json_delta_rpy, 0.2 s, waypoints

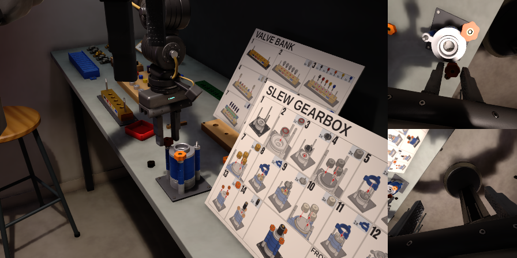R 367 -19 444, 0 0 -100, -25 -97 0, 110. L 392 389 118, 0 0 -100, -86 -51 0, 31. Camera 385 -447 567, 7 89 -46, 100 -9 -1

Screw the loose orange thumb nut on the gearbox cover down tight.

{"right": {"position": {"x": -0.4, "y": 0.3, "z": 0.2}}, "left": {"position": {"x": 0.3, "y": 0.3, "z": 0.7}, "rotation": {"roll": 0.0, "pitch": 0.0, "yaw": 28.9}}}
